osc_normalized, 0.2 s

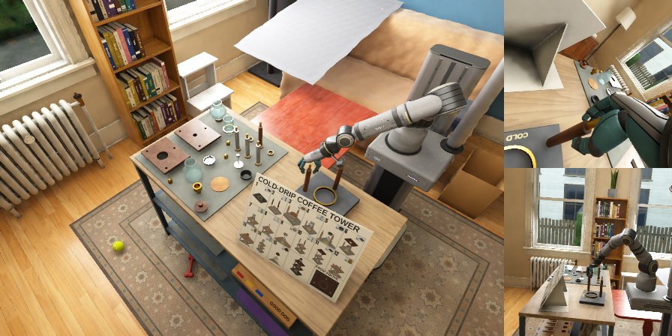R 455 -202 155, 0 0 -100, 60 -80 0, 30, tips 12 17 104, 18 60 106, 3 59 105. Base. Camera 1162 181 1063, -47 -46 -75, -70 72 -1

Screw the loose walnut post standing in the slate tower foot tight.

[0.000, 0.000, 0.000, 0.000, -0.001, 0.014, 0.21, 0.000, 0.000, 0.000, 0.000, 0.000, 0.000, 0.000, 0.000, 0.000, 0.000, 0.000, 0.000]
